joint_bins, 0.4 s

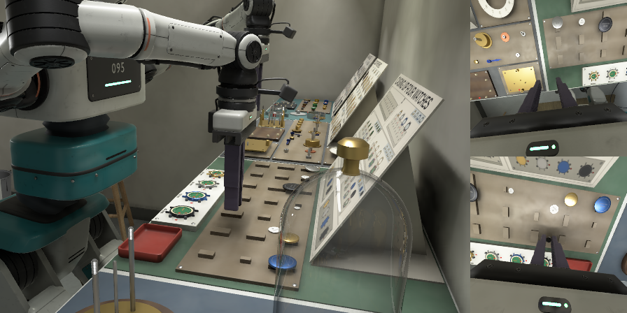R joints 112 32 -106 99 -73 84 -121, 456 -134 45, 0 -1 -100, 8 -100 1, 14. L joints 124 63 -98 114 113 -104 58, 370 291 143, 0 0 -100, 9 -100 0, 40. Torso joints 268. Base. Camera 675 -837 332, -29 92 -27, 95 31 4

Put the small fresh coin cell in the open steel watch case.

133 94 133 146 136 117 177 14 128 128 128 128 128 128 128 80 129 128 128 128
